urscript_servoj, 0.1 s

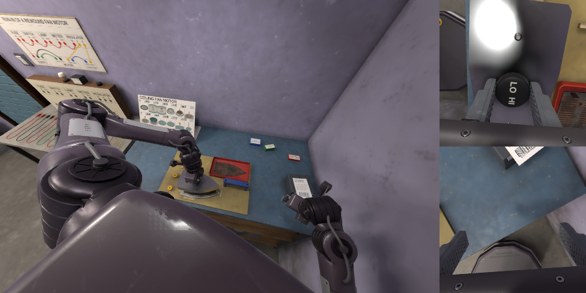R joints -5 12 -24 119 -14 -91 41, 433 -100 237, 34 0 -94, 0 -100 0, 110. L joints 54 76 -94 111 -55 -20 53, 321 345 139, 0 0 -100, 91 42 0, 39. Torso joints 932. Head 36 51. Camera 116 47 837, 51 37 -78, 59 -81 0
servoj([-0.0936, 0.2016, -0.4122, 2.0795, -0.2527, -1.5924, 0.7095]) # right
rq_move(0) # right
servoj([0.9449, 1.3336, -1.6411, 1.9337, -0.9586, -0.3572, 0.9188]) # left
rq_move(165) # left
set_torso([0.932])
set_head([0.6285, 0.8908])

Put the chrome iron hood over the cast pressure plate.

servoj([-0.0944, 0.2018, -0.4118, 2.0801, -0.2528, -1.5920, 0.7095]) # right
servoj([0.9299, 1.3193, -1.6467, 1.9131, -0.9368, -0.3623, 0.9075]) # left
rq_move(187) # left
set_head([0.6268, 0.8915])
